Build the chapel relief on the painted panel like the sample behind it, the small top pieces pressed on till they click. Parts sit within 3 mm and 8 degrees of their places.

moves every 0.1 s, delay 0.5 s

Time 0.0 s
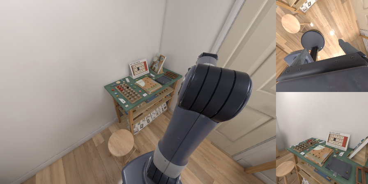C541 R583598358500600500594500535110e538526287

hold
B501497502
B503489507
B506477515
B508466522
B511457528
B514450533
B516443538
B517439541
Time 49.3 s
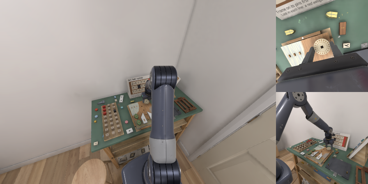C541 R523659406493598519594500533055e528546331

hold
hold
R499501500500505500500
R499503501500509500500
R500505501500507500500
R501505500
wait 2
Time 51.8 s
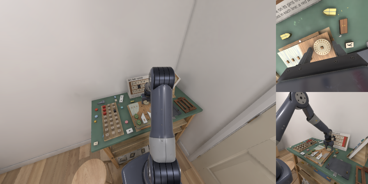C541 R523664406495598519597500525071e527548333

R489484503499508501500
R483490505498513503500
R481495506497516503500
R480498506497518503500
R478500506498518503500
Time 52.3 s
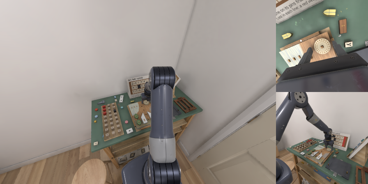C541 R523661406495598519597500525071e527547332

R477500506498518503500
R477499507497518503500
R477499506497519503500
R477499506497519503500
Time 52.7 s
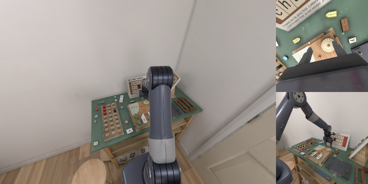C541 R516657408495598517600503507071e524547332

R478499506498518502500
R478500507498518502500
R477500506497518502500
R478499506497518502500
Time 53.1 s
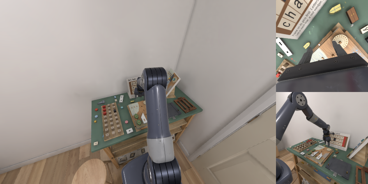C541 R506657411496599514598507479071e519550335

R477499506498519502500
R477499507498519502500
R477500507497518502500
R478499506497518502500
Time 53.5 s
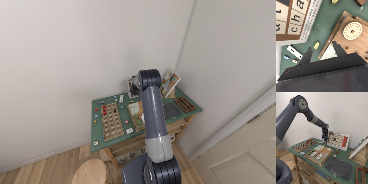C541 R496657415496599511587509452071e514554338

R478499506498519501500
R478499506498519501500
R478500507498518501500
R479500506498518501500
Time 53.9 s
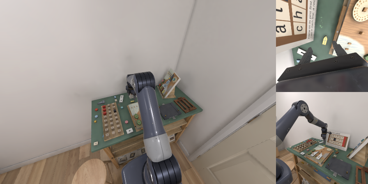C541 R486657418496600508570508429071e509559341

R480501506497519501500
R482501505497519501500
R484503504498518501500
R485505504498517500500
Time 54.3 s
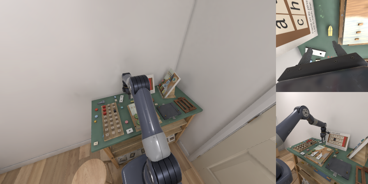C541 R476657421496600505547506412071e504565344

R485512504498513500500
R486521504
R491520503
R497509501
